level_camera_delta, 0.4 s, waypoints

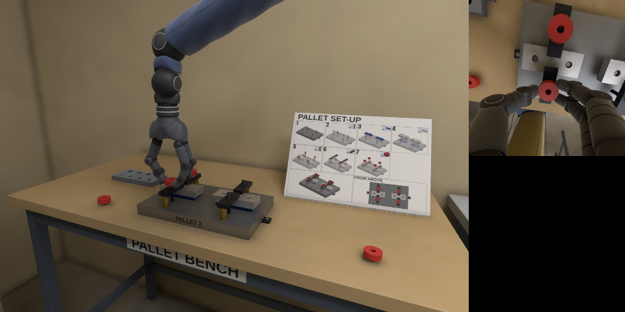R -179 277 771, -1 100 -1, 96 1 -29, 27, tips 0 -25 176, 15 25 177, -15 25 178. Base. Camera 1239, 0 26 97, 100 -1 0

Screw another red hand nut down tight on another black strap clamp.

R501499501500591499486t500514495i500488496m500487496 B500500500
